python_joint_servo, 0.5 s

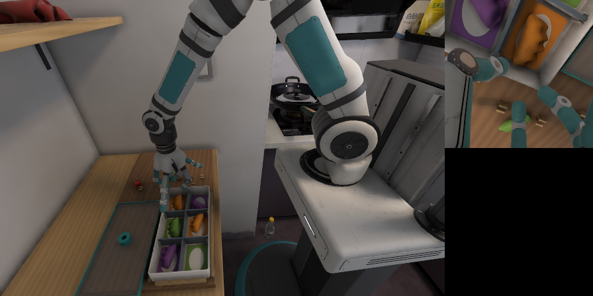R joints 20 27 118 2 37 10, 488 -149 90, -3 3 -100, 86 -52 -4, 46, tips 0 -31 146, 112 -36 129, 18 25 147, -18 25 146, -109 -35 133. Torso joints 735. Base. Camera 366 363 598, -7 -81 -59, -99 11 -3
arm.servo_j([0.347, 0.471, 2.055, 0.033, 0.648, 0.170])
arm.gripper.move(0.046)
arm.move_thumb(0.000, -0.031, 0.146)
arm.move_index(0.112, -0.036, 0.129)
arm.move_middle(0.018, 0.025, 0.147)
arm.move_ring(-0.018, 0.025, 0.146)
arm.move_little(-0.109, -0.035, 0.133)
torso.move(0.735)
base.move(0.000, 0.000, 0.000)

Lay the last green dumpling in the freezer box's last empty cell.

arm.servo_j([0.492, 0.682, 1.747, 0.018, 0.775, 0.130])
arm.move_index(0.113, -0.036, 0.129)
arm.move_middle(0.018, 0.025, 0.146)
arm.move_ring(-0.019, 0.026, 0.146)
arm.move_little(-0.112, -0.036, 0.129)
